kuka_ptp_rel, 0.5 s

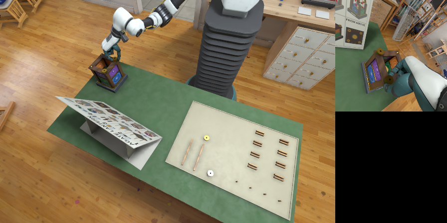R joints 29 41 87 12 -90 44, 502 -562 171, -2 -1 -100, 61 -79 0, 13, tips 17 28 125, 15 66 126, 7 45 69, -10 42 62, -21 40 56. Torso joints 352. Base. Camera 1047 -35 823, -43 -19 -88, -33 94 -4

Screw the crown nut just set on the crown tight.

GRIP(5.3)
SET_thumb({thumb_x -18.2, thumb_y 9.1, thumb_z 0.1})
SET_index({index_x 16.0, index_y -9.2, index_z 0.2})
